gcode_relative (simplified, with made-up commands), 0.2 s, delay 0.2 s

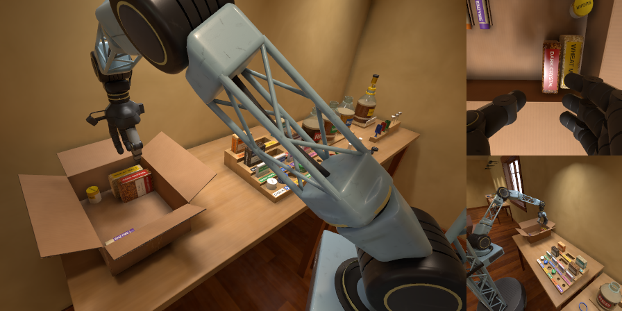R 811 -185 214, -2 -3 -100, 89 -46 -1, 48, tips 0 -37 176, 30 34 178, 0 35 178, -30 35 178. Base. Camera 231 338 667, 32 -78 -54, -91 -40 5

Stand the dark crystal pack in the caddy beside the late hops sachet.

G91 G1 X0.2 Y1.0 Z-15.5 A0.0 B0.0 C0.0 S48.9
